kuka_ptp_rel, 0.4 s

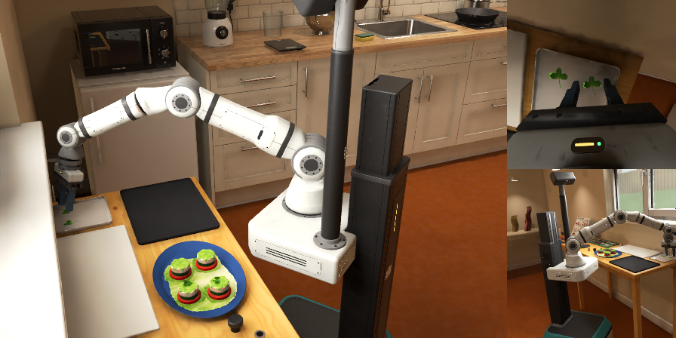R joints -26 59 57 14 55 -53, 715 375 34, 7 25 -96, 95 -31 -1, 46. Torso joints 392. Base. Camera -535 1289 870, 47 -76 -45, -85 -52 -1

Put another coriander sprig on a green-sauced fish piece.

PTP_REL {A1 0.01, A2 0.99, A3 0.15, A4 0.19, A5 -1.03, A6 -0.35}
GRIP(5.7)
